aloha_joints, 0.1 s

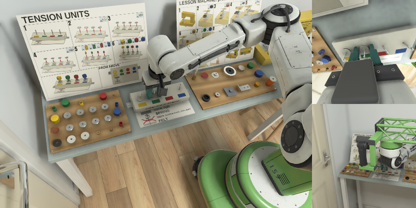R joints 119 91 -109 125 80 -74 95, 508 -398 34, 0 0 -100, -100 -5 0, 34. Torso joints 369. Base. Camera 722 42 704, -26 -49 -83, -95 30 12
[2.072, 1.592, -1.908, 2.190, 1.392, -1.285, 1.665, 0.36, 0.369, 0.000, 0.000, 0.000]

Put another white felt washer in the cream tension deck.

[2.075, 1.603, -1.892, 2.197, 1.409, -1.293, 1.664, 0.45, 0.370, 0.000, 0.000, 0.000]
